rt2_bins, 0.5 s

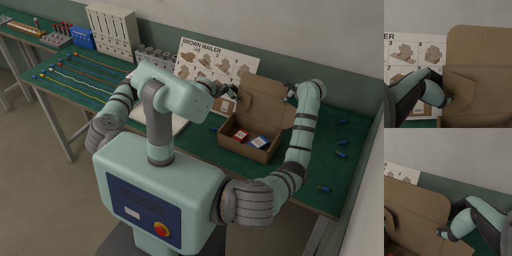R 665 -141 224, 4 57 -82, 100 -7 0, 29, tips 13 18 104, 18 60 105, 3 59 105. L 652 43 158, 18 -72 -67, -97 -24 0, 2, tips 12 -36 101, 17 -49 104, 4 -51 104. Base. Camera -354 -361 1037, 60 40 -70, 51 -86 -5

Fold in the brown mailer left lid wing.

0 139 98 136 87 131 109 109 128 127 128 128 130 128 128 130 128 134 166 149 179 141 130 221 127 135 129 128 121 129 128 122 128 128 128 128
